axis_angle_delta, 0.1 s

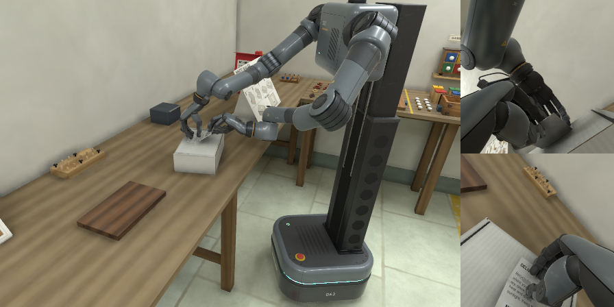R 637 28 876, -22 5 -97, 95 -21 -22, 15, tips 17 30 124, 25 60 124, 6 62 124, -14 64 121. L 563 41 899, 84 -15 -53, -52 9 -85, 0, tips 16 -40 123, 24 -54 125, 6 -55 123, -14 -43 56. Base. Camera 597 1164 1395, -8 -88 -47, -100 8 2

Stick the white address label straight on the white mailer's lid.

right position: -0.2 -0.1 -0.8; rotation: -0.15 0.99 -0.05 0.9; gripper: 1.9; thumb: 0.0 0.0 0.0; index: 0.1 0.7 0.2; middle: 0.0 0.2 0.1; ring: 0.0 0.0 0.0
left position: 0.1 0.0 0.0; rotation: -0.09 1.00 -0.03 0.1; gripper: 0.2; thumb: 0.0 0.1 0.0; index: 0.0 -0.3 0.0; middle: 0.0 -0.3 0.0; ring: 0.0 0.0 0.0
base: 0.0 0.0 0.0
